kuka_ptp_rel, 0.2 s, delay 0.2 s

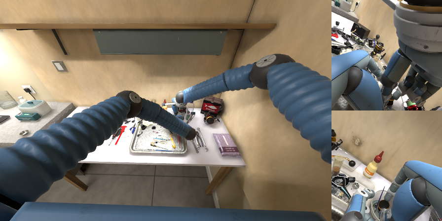R joints 101 8 44 74 61 41 -87, 863 -68 56, 7 -4 -100, 100 0 7, 13, tips 26 49 197, 28 103 200, 12 72 101, -18 69 90. L joints 85 -14 43 67 39 84 28, 839 -60 60, 86 -23 -46, -26 -97 0, 56, tips 27 -19 198, 27 -131 200, 11 -71 107, -18 -67 95. Torso joints 271. Camera 110 0 696, 78 2 -63, 3 -100 0

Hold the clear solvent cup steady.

R: GRIP(0.0)
L: GRIP(41.0)
